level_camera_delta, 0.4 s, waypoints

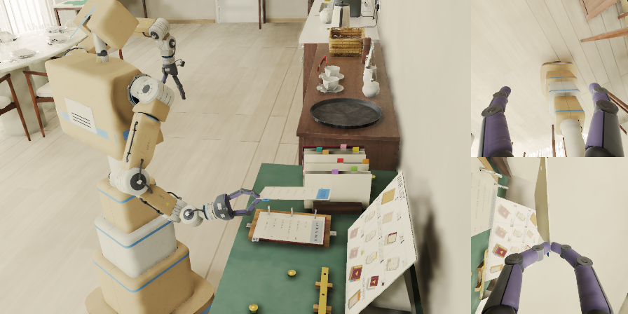R 23 836 1217, 96 -27 -2, -26 -93 27, 0, tips 0 -5 144, 0 7 145. L -333 703 1915, 0 100 0, 74 0 -68, 126, tips 0 75 146, 0 -74 147. Base. Camera 1007, -3 48 88, 100 6 0

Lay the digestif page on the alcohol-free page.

R484566482518495498500t500520488i500467478 L500500500 B500500500
